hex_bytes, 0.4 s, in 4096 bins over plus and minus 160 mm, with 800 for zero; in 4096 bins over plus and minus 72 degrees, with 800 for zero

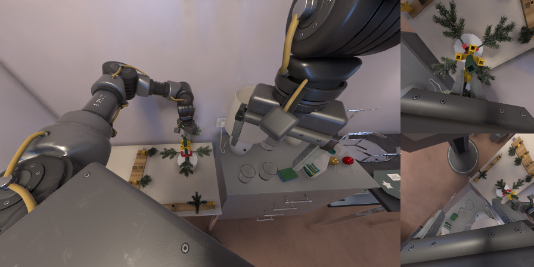R 129 220 155, 0 100 0, -88 0 48, 110. L -71 596 515, 0 100 0, -75 0 66, 15. Base. Camera 869, 0 74 67, 100 0 0

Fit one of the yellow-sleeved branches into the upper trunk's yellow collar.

8008008008008008000008058018F0800800800ECB800800800
